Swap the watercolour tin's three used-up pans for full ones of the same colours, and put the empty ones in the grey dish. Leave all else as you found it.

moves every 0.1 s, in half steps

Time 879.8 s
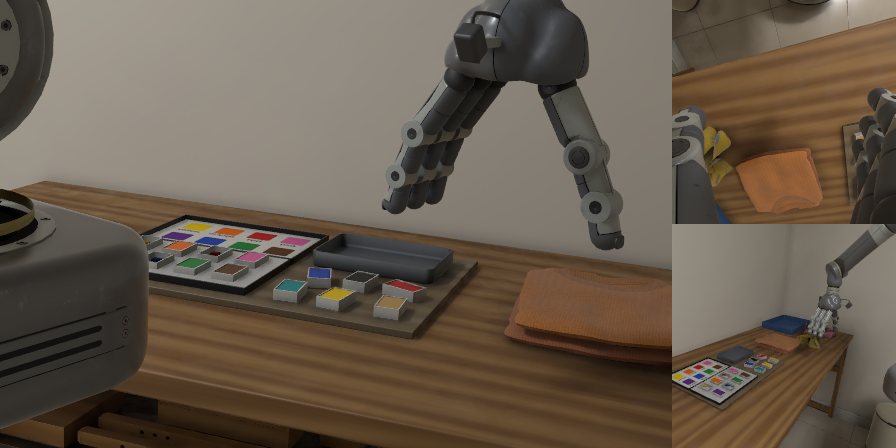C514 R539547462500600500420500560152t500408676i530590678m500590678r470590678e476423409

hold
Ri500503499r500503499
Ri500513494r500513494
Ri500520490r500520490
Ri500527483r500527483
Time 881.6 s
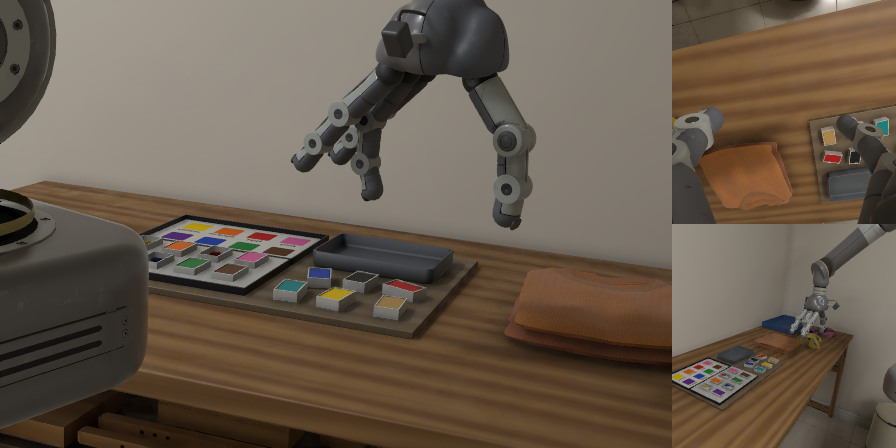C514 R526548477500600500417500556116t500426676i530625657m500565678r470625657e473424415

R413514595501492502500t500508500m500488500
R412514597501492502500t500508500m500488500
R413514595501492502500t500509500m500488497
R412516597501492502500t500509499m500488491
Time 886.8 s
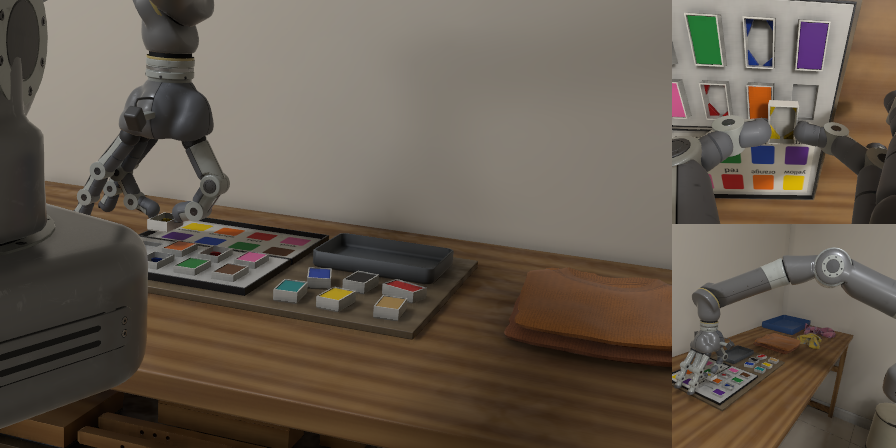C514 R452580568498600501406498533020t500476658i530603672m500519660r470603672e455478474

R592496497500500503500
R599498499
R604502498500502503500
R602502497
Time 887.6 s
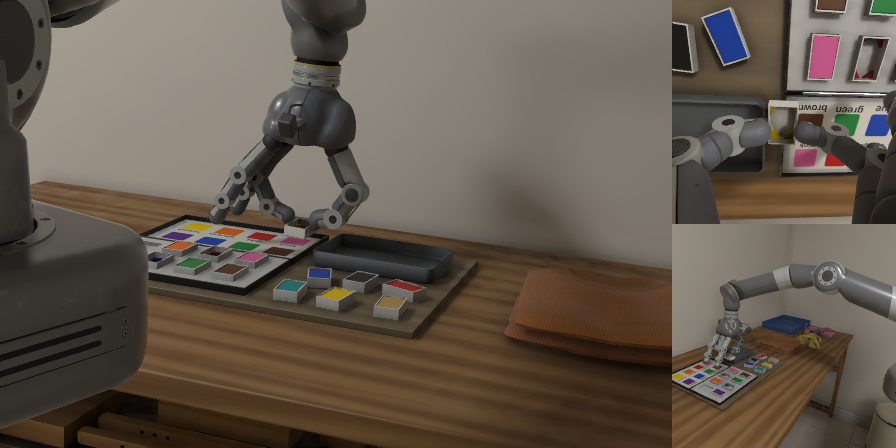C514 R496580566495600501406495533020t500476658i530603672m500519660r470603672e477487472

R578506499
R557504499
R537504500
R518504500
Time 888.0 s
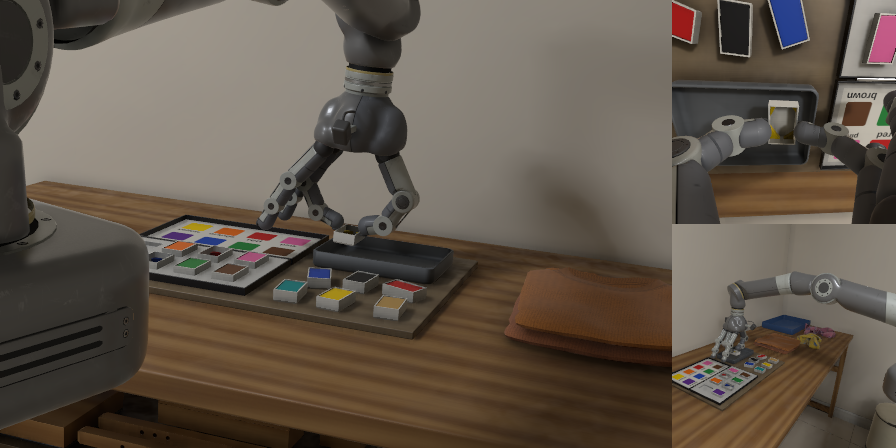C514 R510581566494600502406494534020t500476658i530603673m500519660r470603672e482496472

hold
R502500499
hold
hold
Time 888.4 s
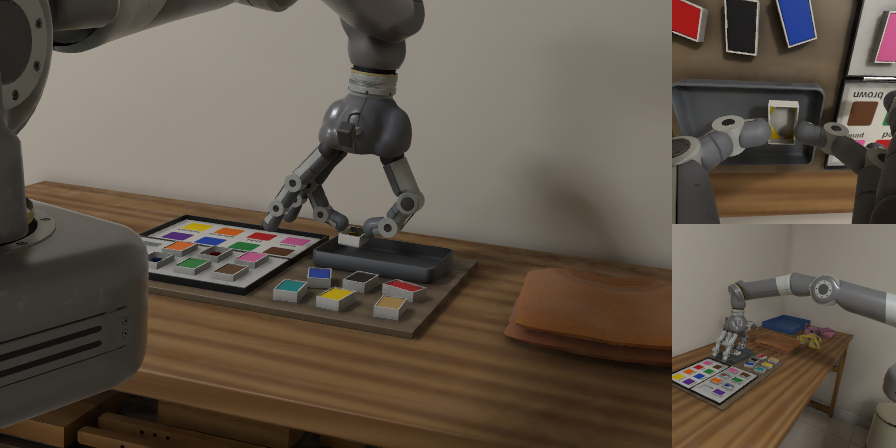C514 R511581566494600502406494534020t500476658i530603673m500519660r470603672e482496472

R500510500i500501499m500496499r500501499
R499524498t500502499i500503498r500503498
R499532498i500506497m500497499r500506497
R500526500i500506496r500506496
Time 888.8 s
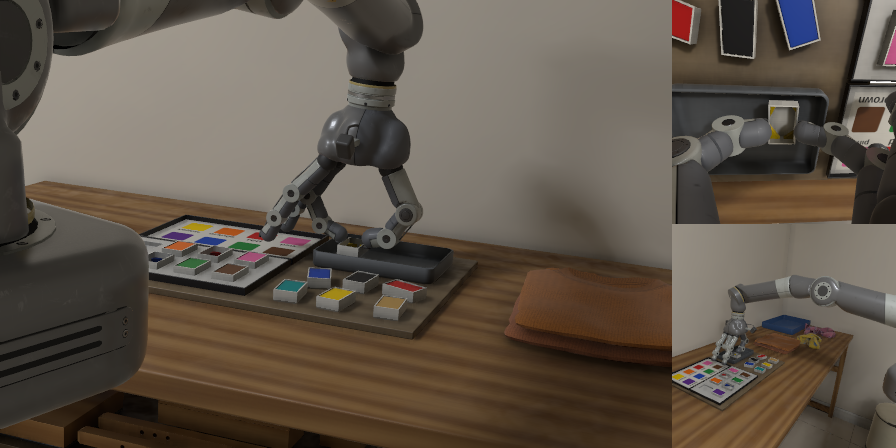C514 R511585566494600502406494534020t500476658i530606671m500520661r470606671e482498473

R500518500t500501500i500501499m500499500r500501499
R500510500t500499500i500496502m500501500r500496502
Rt500498500m500502500
R500498500t500497500m500503500
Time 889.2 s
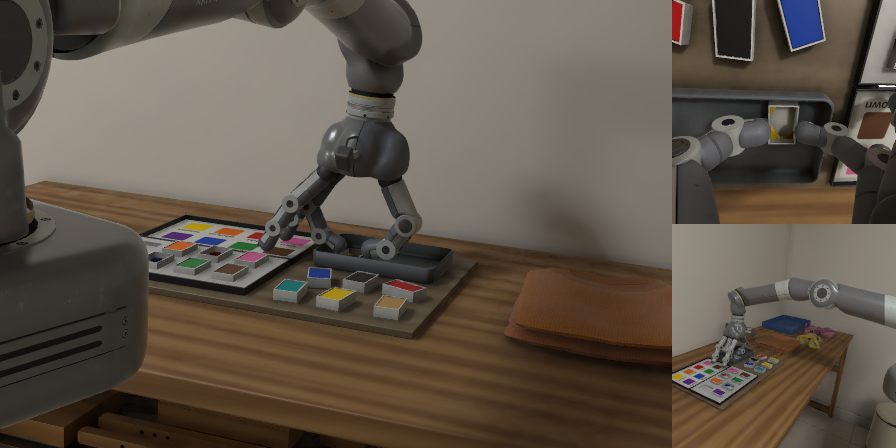C514 R511588566494600502406494534021t500476658i530605671m500520661r470605671e483499473

R500490500i500506496m500504500r500506496
R500480500t500499500i500513492r500512492
R499472493i500514491m500502499r500513491
R499468480500502500500i500512491r500510493
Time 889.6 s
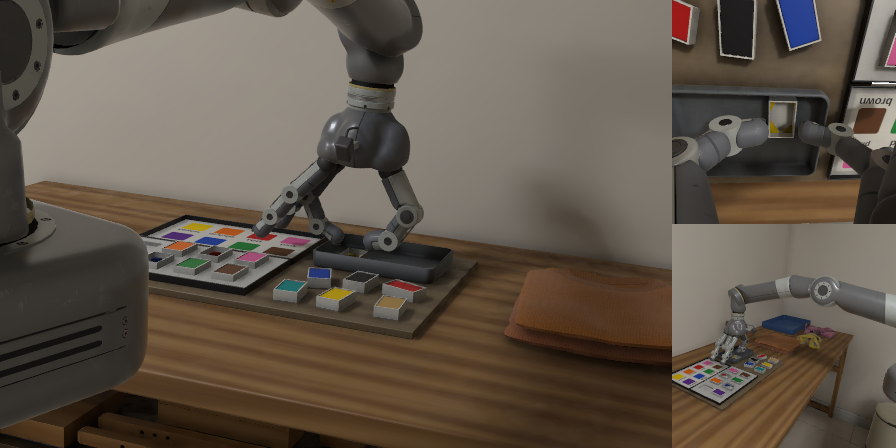C514 R510585565495600502406494534027t500474658i530615665m500524661r470613666e483496472

R497472466i500507494r500508494
R494480450500504500500r500506495
R492488436500504500500r500505496
R493494424499506498500i500501499
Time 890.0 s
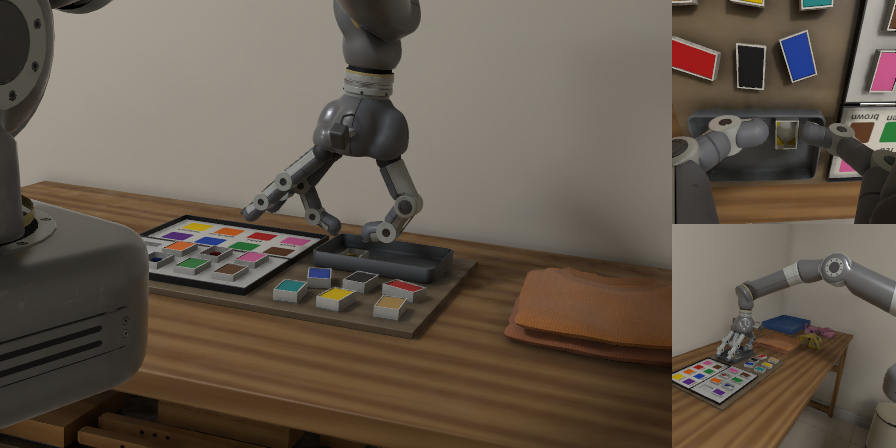C514 R509580555495600503407494537027t500474658i530624658m500524660r470623658e485475465

R492498417499506498500i500501499
R490500411497506500500
R490502411497506500500
R492504423497506500500
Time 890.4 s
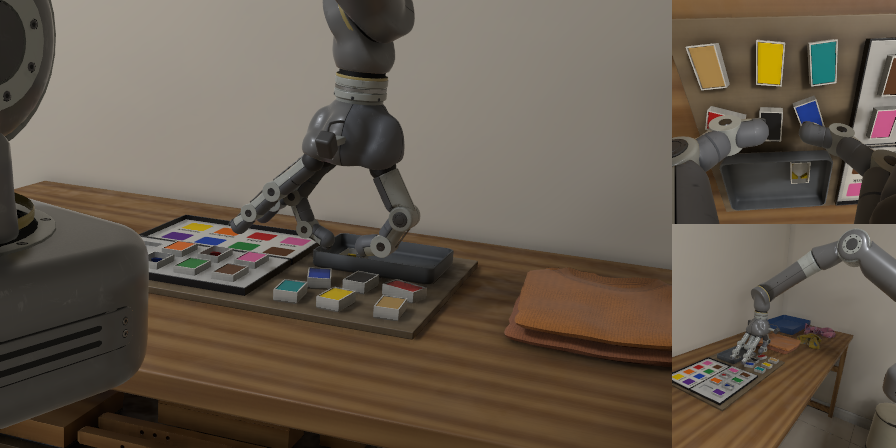C514 R507580536496600503409496541027t500473658i530624657m500524660r470625657e485458454

R492506438497504500500
R495508460
R498506476
hold
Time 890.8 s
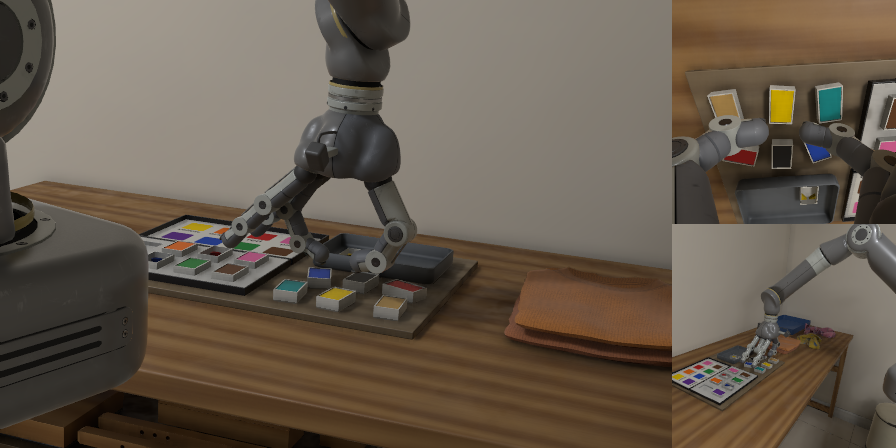C514 R506581526497600502410496543027t500473658i530624657m500524660r470625657e484452450

R500500497500502500500
hold
hold
R499516498
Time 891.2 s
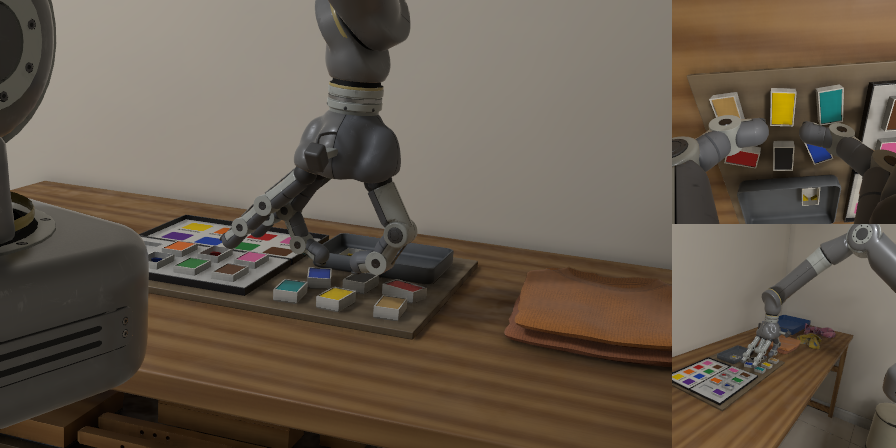C514 R506581525497600502410496544027t500473658i530624657m500524660r470625657e484452449

R497530497
R497532497
R500524500
R500516500
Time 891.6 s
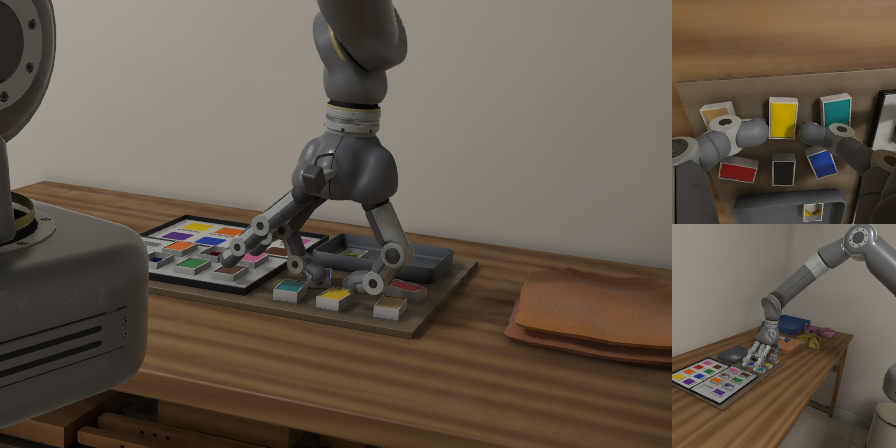C514 R506587525497600502410496544027t500473658i530624657m500524660r470625657e485455451

R500512500
hold
R502502499t500504500m500496500
R502500499t500505500m500495500
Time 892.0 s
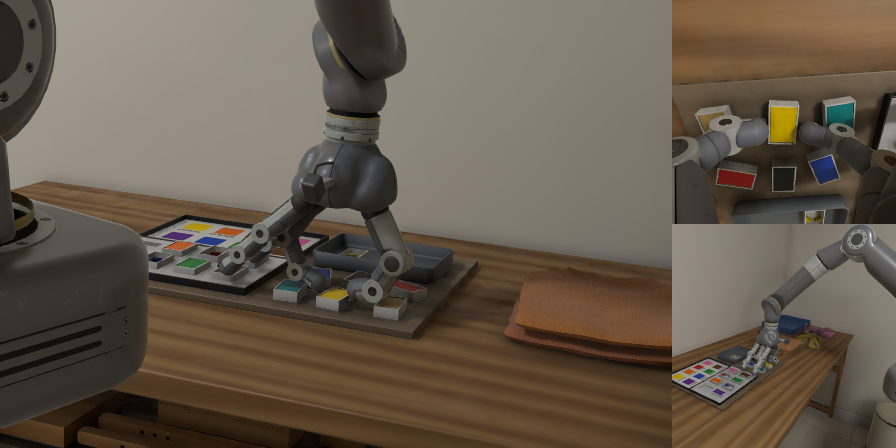C514 R506589525497600502410496544026t500474658i530624657m500524660r470625657e486456452

R499500498m500495500
R499500498t500504500m500495500
Rt500499499m500498499r500499501
Rt500500499i500495504m500497498r500494505
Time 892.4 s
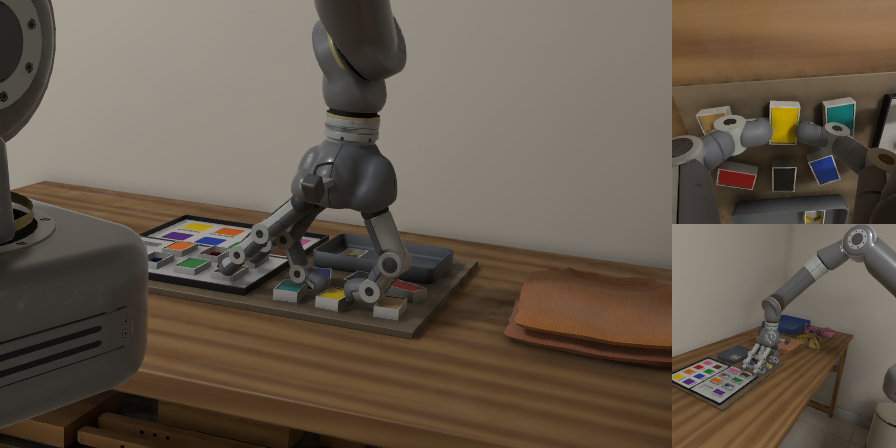C514 R505589525497600502410496544020t500477658i530624657m500520661r470625657e486455452

Rt500502499i500493506m500496498r500493506
Rt500502499i500492506r500492506
R500496500i500492506r500493506
R500492500i500493505r500493505
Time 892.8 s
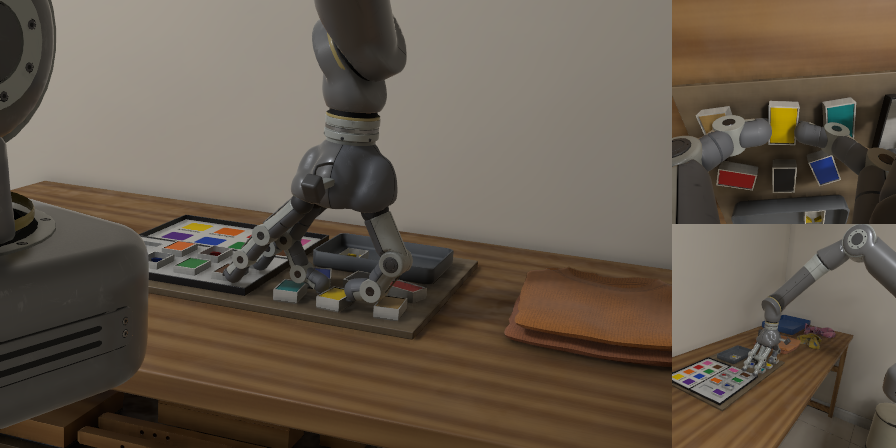C514 R506589525497600502410496544020t500476658i530617663m500520660r470617663e486455452

R500486500
R498480501i500497502r500499500
R488470508r500499500
R475466516
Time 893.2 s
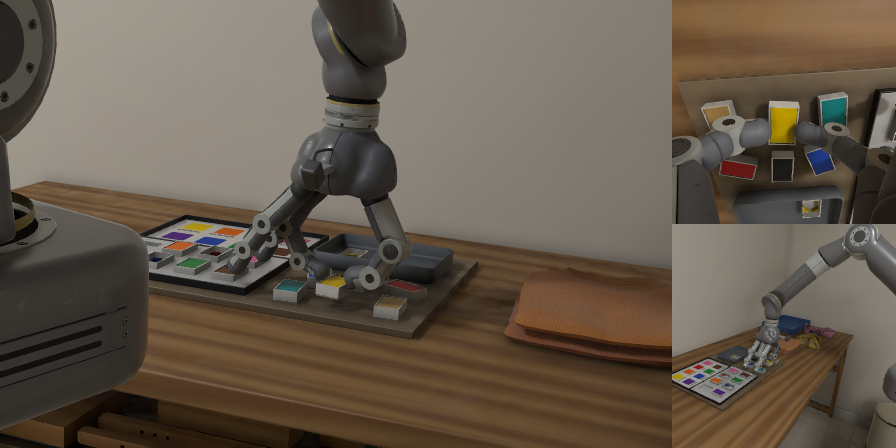C514 R505584526497600502410496544020t500476658i530611667m500520660r470612667e485453451

R455470531499498498500
R437480543499496498500
R421492555499494498500e454512532
R409498560500494500500e449522539
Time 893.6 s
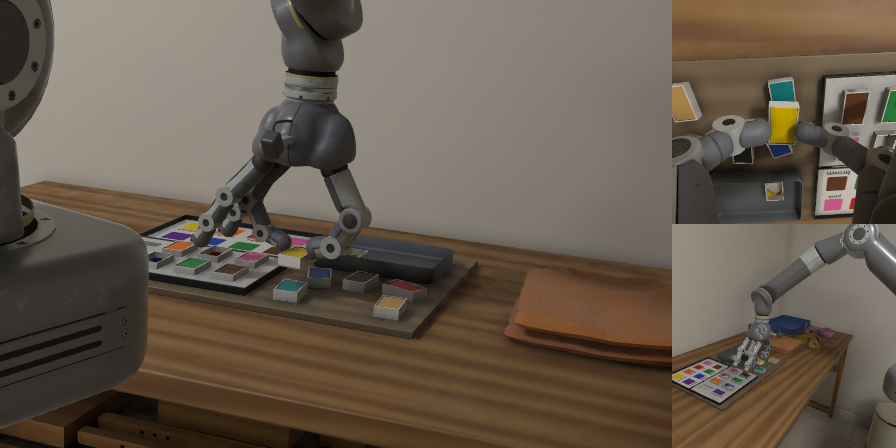C514 R494580533497600501409497542020t500476658i530611667m500520660r470611667e477454455

R404500564500494500500
R406500562500494500500
R406498565500494500500
R406500565
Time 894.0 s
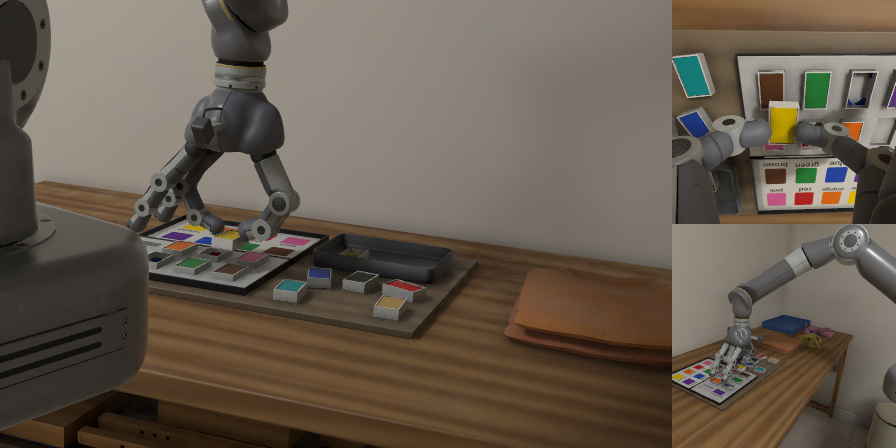C514 R470580549498600500407498537020t500476658i530611667m500520660r470611667e466461464

R406506565502496499500
R409510562502494499500
R419514553500494500500
R434518543
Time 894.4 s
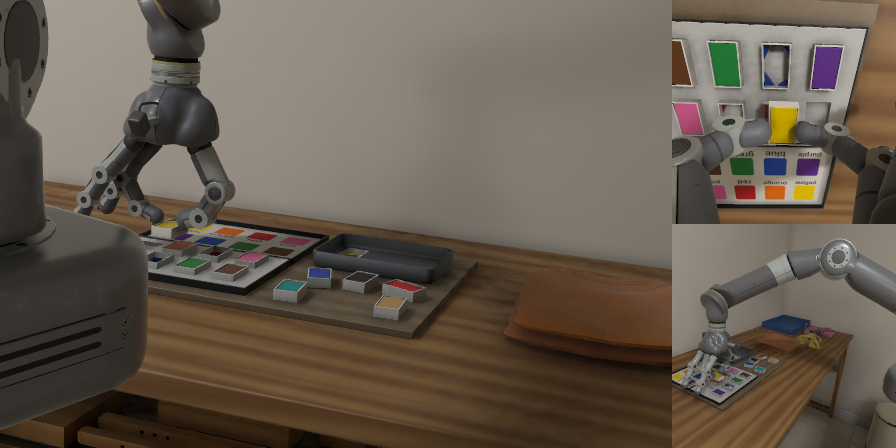C514 R451582563498600500406499534020t500476658i530611667m500520660r470611667e455474472

R455516531503498500500
R473512521503498500500
R488506510
hold
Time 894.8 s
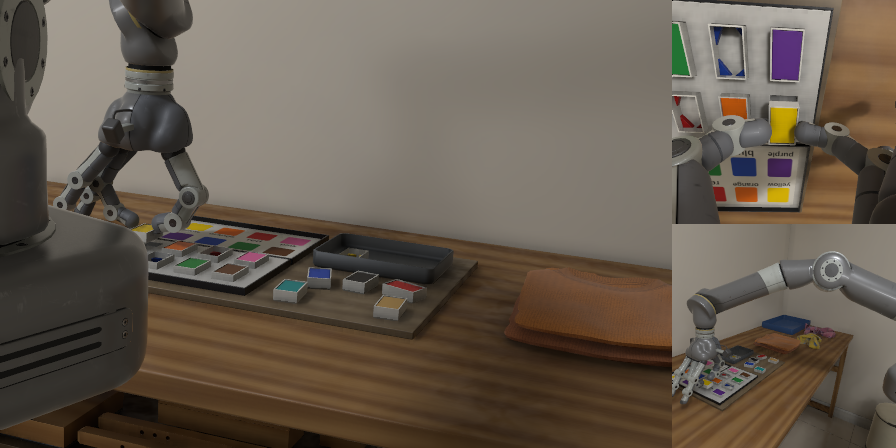C514 R443585568499600500405498533020t500476658i530611667m500520660r470611667e450481475

hold
hold
R502506499
R500512497500500503500m500497499r500501500
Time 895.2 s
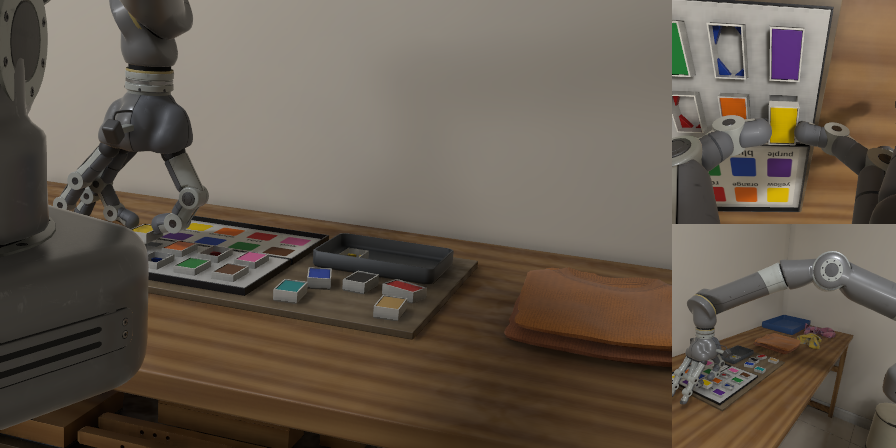C514 R444585568498600501405498533020t500476658i530611667m500520660r470611667e451481475

R500512497i500502499r500502499
R502510499i500503498r500502499
R500510500t500501499i500503498m500498499r500503498
R500508500i500503498
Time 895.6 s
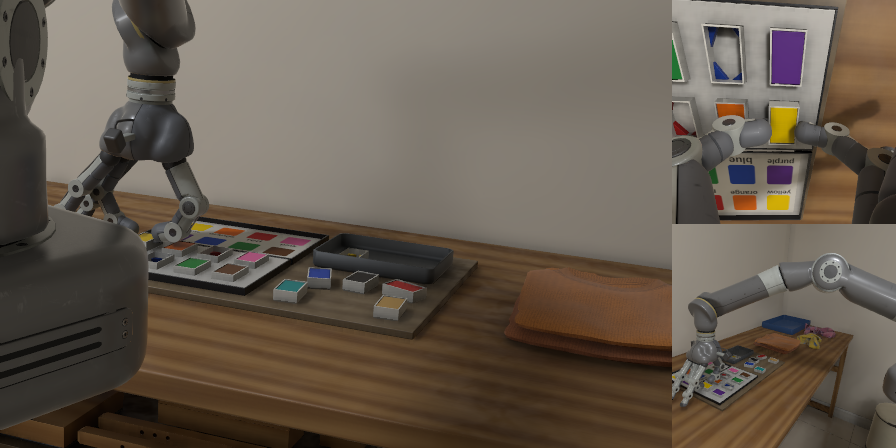C514 R444587568497600501405497533020t500476658i530613666m500520660r470613666e451482476

R500504500r500503498
Ri500502498
hold
Rr500501499
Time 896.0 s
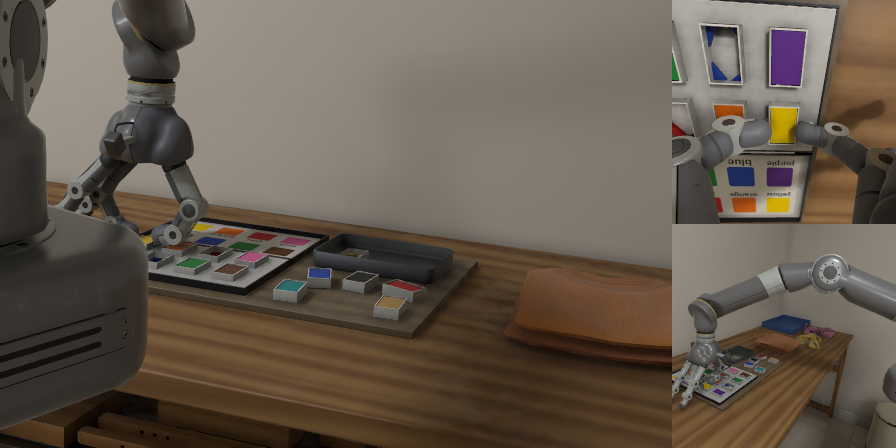C514 R444588568497600501405497533020t500476658i530616664m500520660r470616664e451482476

Rt500501500
R500500500m500499500
R500502500t500499500i500499501m500501500r500500501
R502500499t500497500m500503500
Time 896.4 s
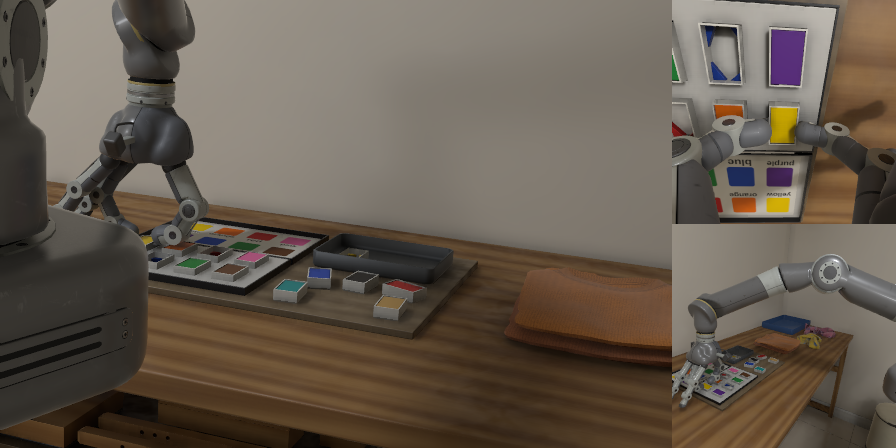C514 R444588568497600501405497533021t500476658i530616664m500520660r470617664e451482476

R502496499t500496500
R500486500m500503500
R500476497t500499500i500503498m500502500r500502498
R504470489i500506496r500505496
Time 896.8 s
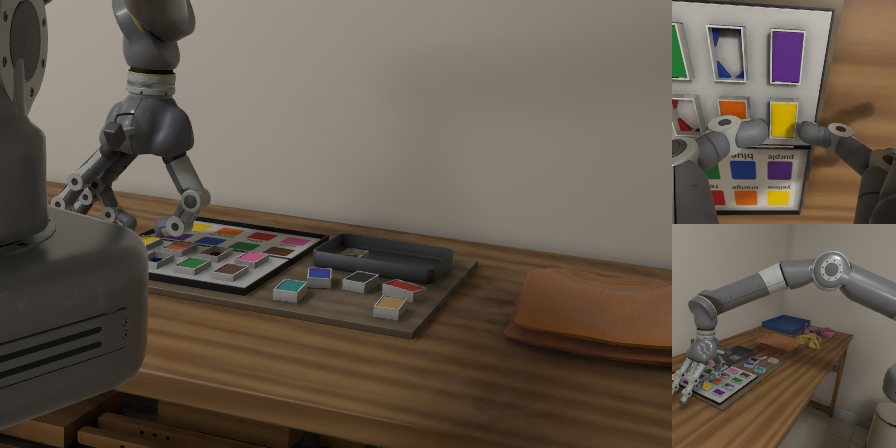C514 R444585568497600501405497533027t500473658i530616664m500523660r470616664e451480475

R509470477i500507495r500507494
R516474460i500505496
R521482445499500498500i500503497r500503497
R525492439r500504496
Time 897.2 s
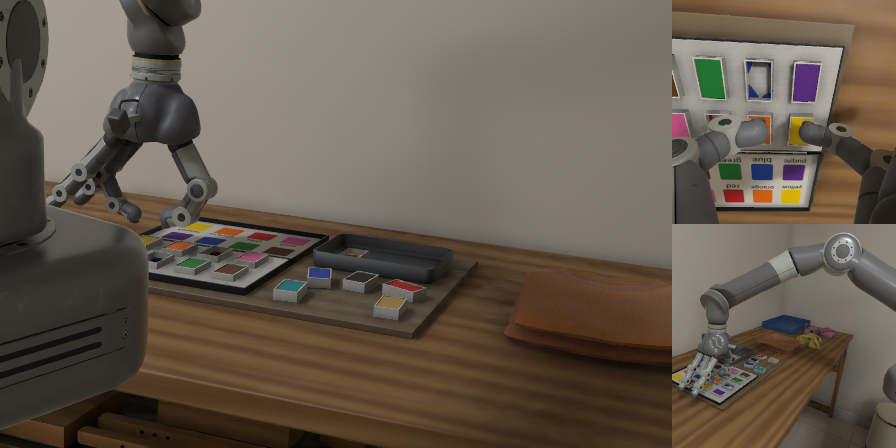C514 R447580558498600501405498532027t500473658i530623659m500524660r470621660e454468470

R522498442i500502498
R516502457500500500500i500504496r500505496
R509502474r500503497
R504502489499500498500i500504496r500503497
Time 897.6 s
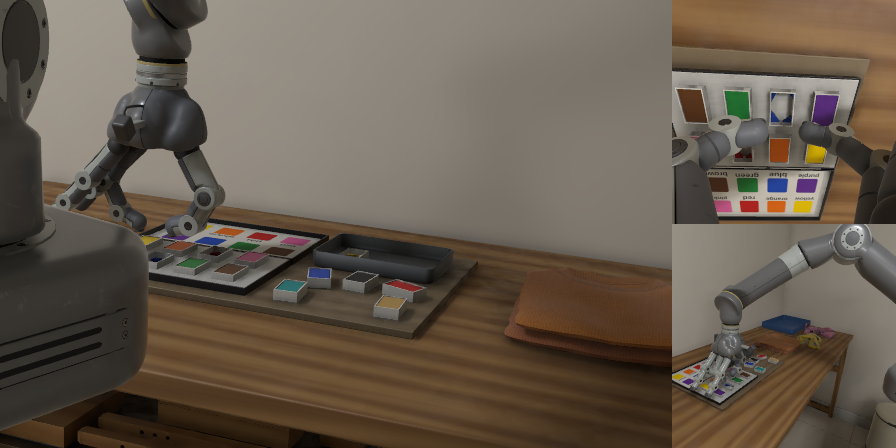C514 R450580549498600501405498532027t500473658i530622659m500524660r470624658e457460465

hold
R500500500
Ri500503497
R500502500
R500514500i500503497
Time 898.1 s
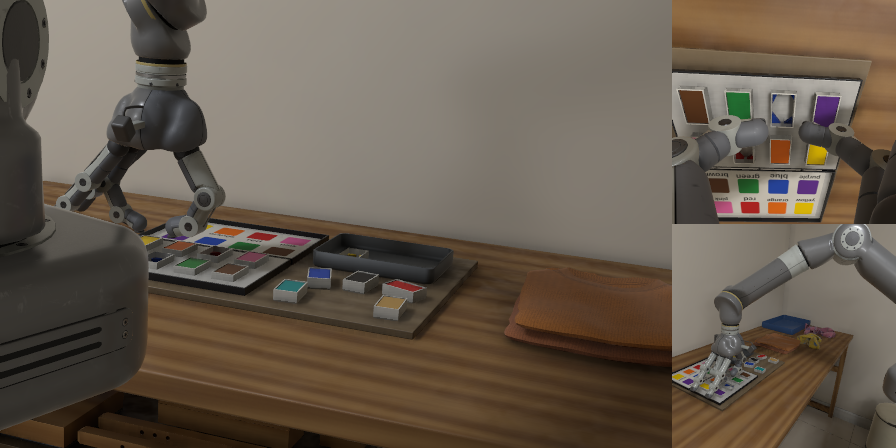C514 R450581549498600501405498532027t500473658i530621660m500524660r470625657e457460465

R500528500
R500530500
R500524500
R500516497i500503497
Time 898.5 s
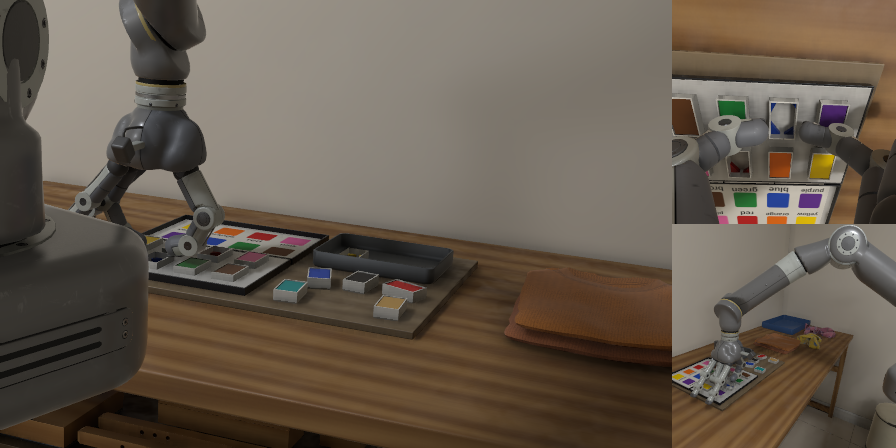C514 R450587549498600500405498532027t500473658i530621660m500524660r470625657e457463467

R500512497
R500506500
Rt500504500i500505496m500495500
R500500500t500505500
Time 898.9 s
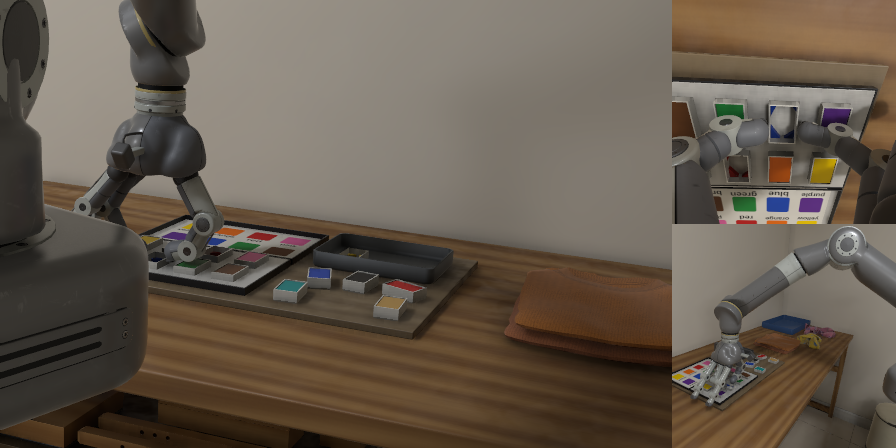C514 R450588549498600501405498532026t500474658i530621661m500523660r470625657e457464467

R500502497m500495500
R500500497t500504500m500496500
Rt500499499i500499500m500497498r500499501
Rt500501498i500496503m500495497r500494505
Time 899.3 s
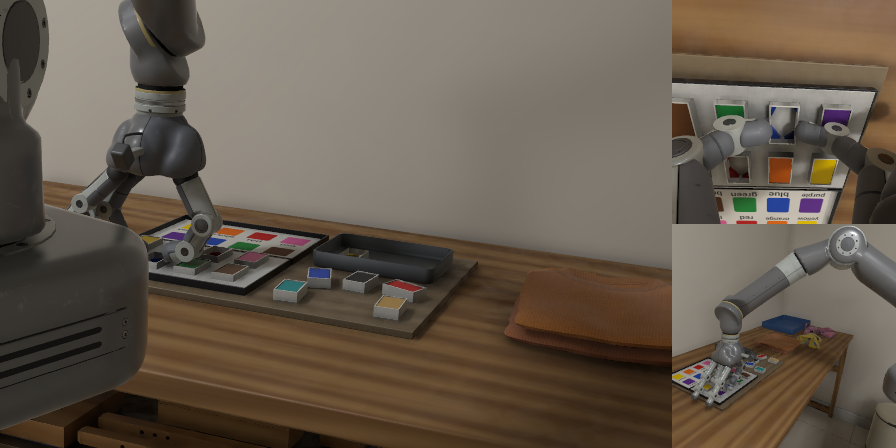C514 R450588549498600501405498532020t500476658i530623658m500520660r470624657e457463467

Ri500493506r500493506
Rt500503499i500492506m500495498r500492506
R500496500i500492506r500492506
R500492500i500492506r500492506
